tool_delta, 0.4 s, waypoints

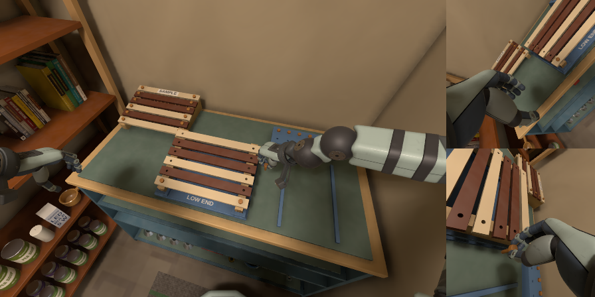R 141 523 389, 8 98 16, -65 -7 76, 6, tips 12 29 105, 20 49 106, 5 48 105, -8 36 47. L -379 413 264, 1 100 1, -34 1 -94, 45, tips 13 -11 104, 18 -68 105, 3 -68 106, -11 -68 102. Base. Head 0 49. Camera 670, 0 75 66, 100 0 0

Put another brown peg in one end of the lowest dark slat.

R588492481495496469494t503515495i498490497m500495497r500500500 L500500500500500500501t500500500i500500500m500500500r500500500 B500500500 E500499
